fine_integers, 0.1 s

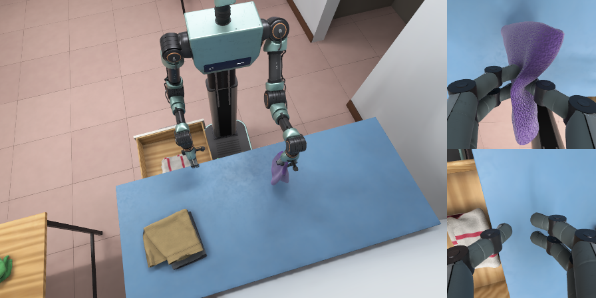R 417 -262 953, 21 8 -97, 98 -2 21, 20, tips 0 -19 145, 12 18 146, -12 18 147. L 578 207 1088, 0 0 -100, 0 -100 0, 4, tips 0 10 143, 12 -10 146, -12 -11 144. Base. Camera 961 -155 2301, -40 5 -91, 20 98 -4
41660,-26174,95277,21565,21306,3209,1984,0,-1918,14536,1151,1797,14645,-1152,1756,14680,57790,20677,108817,31407,-74,65,380,0,1031,14309,1152,-980,14562,-1152,-1138,14407,0,0,0

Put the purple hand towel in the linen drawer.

41775,-26159,95230,21582,21320,3199,2028,0,-1920,14575,1151,1851,14694,-1151,1791,14691,57930,20697,108775,31402,-78,38,0,0,-1108,13099,1152,1112,13551,-1152,226,13786,-4689,-737,115
